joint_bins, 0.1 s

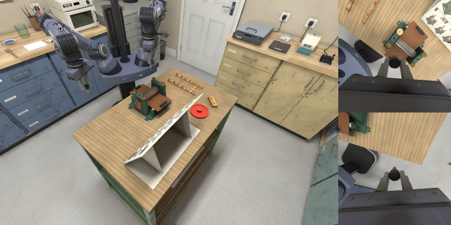R joints 36 29 51 70 -42 95 -35, 500 -339 231, 0 0 -100, 71 -70 0, 29. L joints -29 38 7 55 -21 99 93, 498 22 292, -1 0 -100, 86 -52 -1, 28. Torso joints 481. Base. Camera 1276 -287 777, -58 34 -74, 47 88 4

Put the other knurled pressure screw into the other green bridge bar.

125 129 128 128 127 129 126 45 128 128 128 128 128 128 128 44 128 128 128 128
